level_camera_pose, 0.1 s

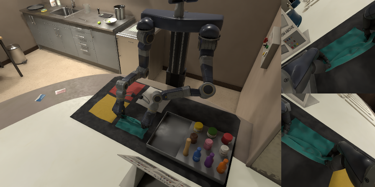R -167 973 831, 17 98 5, -50 13 -86, 0, tips 14 40 123, 17 53 124, 7 45 63, -10 43 56, -22 42 51. L -7 971 745, -4 98 18, 52 -14 85, 0, tips 15 -50 123, 15 -65 125, 7 -46 63, -10 -43 56, -22 -42 51. Base. Camera 989, -3 67 74, 100 4 0
R458743458517598505450513414000t500500500i500500500m500500500r500500500l500500500 L498743436496598518552486585000t500500500i500500500m500500500r500500500l500500500 B500500500

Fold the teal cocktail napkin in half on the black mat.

R458744458517598505450513414017t501477504i498527504m500499507r501498504l501498504 L498743436496598518552486585020t499534504i500481501m500502506r500501504l500501503
